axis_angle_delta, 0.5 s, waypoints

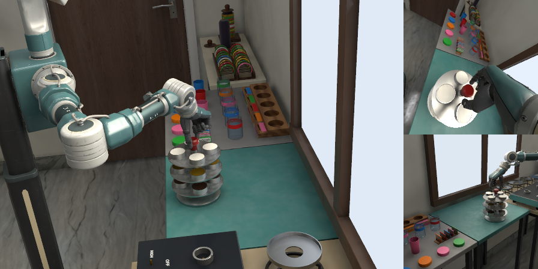R 421 -259 1000, 0 0 -100, 64 77 0, 27, tips 15 18 125, 15 76 125, 6 44 74, -10 40 66, -22 39 60. Base. Camera 23 -1631 1745, 26 85 -46, 94 -34 -9

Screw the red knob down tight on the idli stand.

position: 0.0 0.2 0.0; rotation: 0.00 0.00 1.00 62.6; gripper: 2.7; thumb: 0.0 0.0 0.0; middle: 0.0 0.0 0.0; ring: 0.0 0.0 0.0; little: 0.1 0.0 0.0
